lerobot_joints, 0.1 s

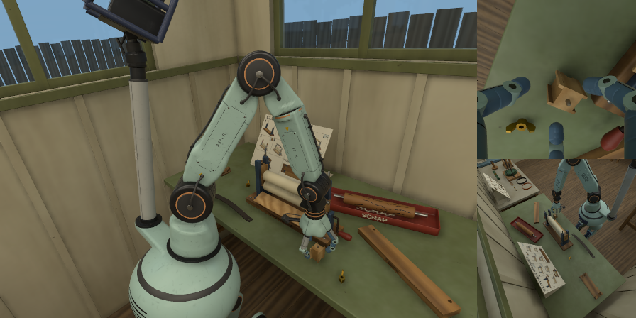R joints 43 19 136 41 18 -81, 243 -228 62, 11 1 -99, 99 -1 11, 66, tips 0 -41 147, 36 21 147, -36 20 146. Torso joints 208. Base. Camera -347 -580 740, 57 68 -45, 74 -67 -8
{"j1.pos": 42.7, "j2.pos": 18.9, "j3.pos": 135.8, "j4.pos": 40.7, "j5.pos": 17.5, "j6.pos": -80.5, "grip.pos": 46, "thumb_x.pos": 0.0, "thumb_y.pos": -40.9, "thumb_z.pos": 146.7, "index_x.pos": 35.6, "index_y.pos": 20.7, "index_z.pos": 146.6, "middle_x.pos": -35.6, "middle_y.pos": 20.2, "middle_z.pos": 146.4, "t1.pos": 208.0, "forward.pos": 0.0, "left.pos": 0.0, "turn_left.pos": 0.0}

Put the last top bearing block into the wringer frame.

{"j1.pos": 41.9, "j2.pos": 21.8, "j3.pos": 135.8, "j4.pos": 46.0, "j5.pos": 14.6, "j6.pos": -85.4, "grip.pos": 46, "thumb_x.pos": 0.0, "thumb_y.pos": -41.0, "thumb_z.pos": 146.7, "index_x.pos": 35.5, "index_y.pos": 20.3, "index_z.pos": 146.8, "middle_x.pos": -36.2, "middle_y.pos": 20.6, "middle_z.pos": 146.4, "t1.pos": 208.0, "forward.pos": -0.1, "left.pos": 0.0, "turn_left.pos": 0.0}
